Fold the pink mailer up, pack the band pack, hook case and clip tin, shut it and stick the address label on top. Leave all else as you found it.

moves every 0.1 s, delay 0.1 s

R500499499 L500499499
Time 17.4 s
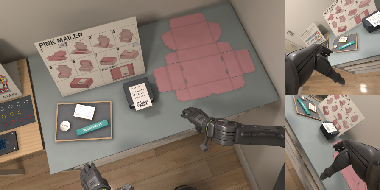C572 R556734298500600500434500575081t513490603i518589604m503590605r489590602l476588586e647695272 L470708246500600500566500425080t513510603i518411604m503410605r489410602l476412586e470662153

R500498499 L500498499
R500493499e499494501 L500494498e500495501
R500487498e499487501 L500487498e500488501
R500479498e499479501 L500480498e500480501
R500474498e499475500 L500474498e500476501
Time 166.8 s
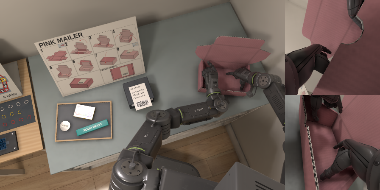C572 R619765357500600500439500579062t513488603i513589604m505537562r491533556l482533550e642696272 L580753363469568566483564425055t532505602i513411603m505464563r492467555l482467550e520716293

Rt490508500 L486501505t483500502e490509495
Ri504486503 L487502505t479501502e491507496
Rt490507500 L489502505500500503500t475500502e492506496
Ri503486503 L492505506494502503500t472500503e493505497
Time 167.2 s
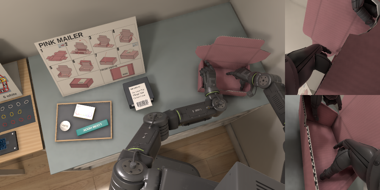C572 R619765357500600500439500579061t514489603i514590604m505537562r491533556l482533550e642696272 L577753364467568565484564425055t538505600i513411603m505464563r492467555l482467550e518718291

Rt491506500 L496508505487503503500t471499502e495503499
Rt493506500 L499512504483503504500t472499502e498500501
Rt495506500 L501513503483502505500t475499500e502495506
L501515503485502505500t470500499e503493508
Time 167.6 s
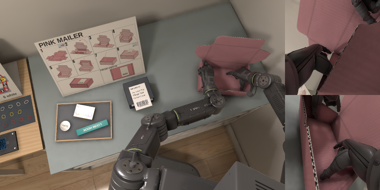C572 R619765357499600501439499579062t514488602i513589603m505537562r491533556l482533550e642697272 L576755364467576556482553417054t529503603i513411603m505463561r492467555l482467550e518718291

Rt500505501 L501516503488502505500t472501499e503493507
Rt501505501 L500516503491502504500t471502498i501503501e502495506
Rt498505502 L496514504495501504500t473503497e500496505
Rt496505502 L495507504t473503496m500501502r500500501e498496506
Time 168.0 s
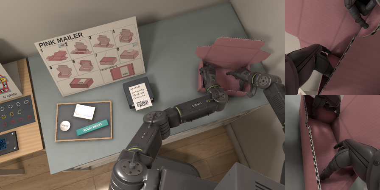C572 R619765358499600501438499579062t515489601i514589603m505537562r491533556l482533550e642697272 L578757364466582546480542411050t521500604i513411603m505463562r491466554l482467550e520715294

Rt495505501i502486504 L497503503t473503496e499495506
L503501502501501502500t472503496i500499500e504493506
Rt497505501 L508500501t471502496m500500499e508491506
Rt495505501 L508499501501501501500t471501495r500500503e507492505
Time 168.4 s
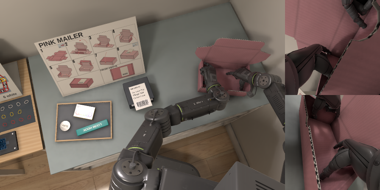C572 R619765358499600501438499579062t515488602i514589604m505537562r491533556l482533550e642697272 L579757364465582546480542411050t517501604i513411604m505464564r491466554l482467550e522713295

Ri502487503 Lr500500501
Rt495506501
Lt483500496
hold
